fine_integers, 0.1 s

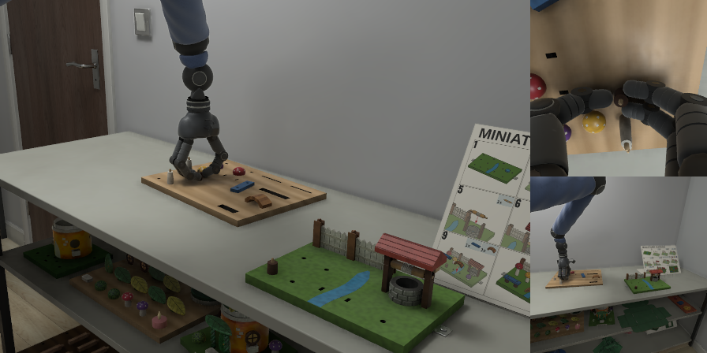R 590 -579 23, 0 -1 -100, -87 49 -1, 11, tips 0 -19 159, 15 15 160, -15 15 160. Base. Camera -589 -1388 475, 85 44 -30, 47 -88 2
58964,-57898,2304,15784,-27120,161,1129,0,-1889,15888,1517,1484,16041,-1517,1496,16003,0,0,0

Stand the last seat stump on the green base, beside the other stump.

58971,-57894,2306,15784,-27118,159,363,0,-1493,15888,1517,985,16041,-1517,997,16003,-4,-2,0
